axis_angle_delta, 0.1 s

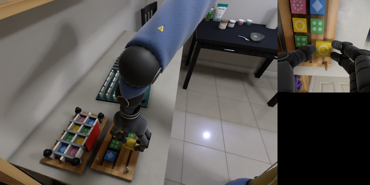R 387 -818 89, 0 0 -100, -36 93 0, 34, tips 0 -29 176, 15 27 177, -15 27 178. Base. Camera 598 -643 623, -58 -41 -70, -60 80 3

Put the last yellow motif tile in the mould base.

position: 0.0 0.0 -0.8; gripper: 1.9; thumb: 0.0 0.8 -0.2; index: 0.0 -0.6 -0.1; middle: 0.0 -0.7 -0.2
base: 0.0 0.0 0.0
